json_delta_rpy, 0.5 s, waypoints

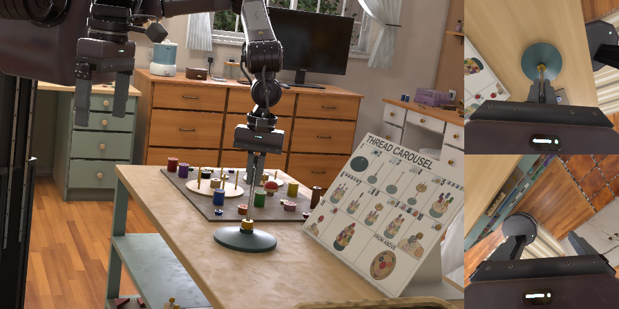R 366 -355 340, -1 0 -100, 0 -100 0, 110. L 503 139 152, 0 1 -100, -98 -19 0, 9. Base. Camera 893 -1320 542, -29 93 -22, 94 32 13

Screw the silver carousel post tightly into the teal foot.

{"right": {"position": {"x": -0.2, "y": -0.4, "z": -0.1}, "rotation": {"roll": 0.0, "pitch": 0.0, "yaw": -0.1}}, "left": {"position": {"x": 0.4, "y": -0.6, "z": -0.5}, "rotation": {"roll": -0.2, "pitch": 0.0, "yaw": -55.7}, "grip": 0.38}}
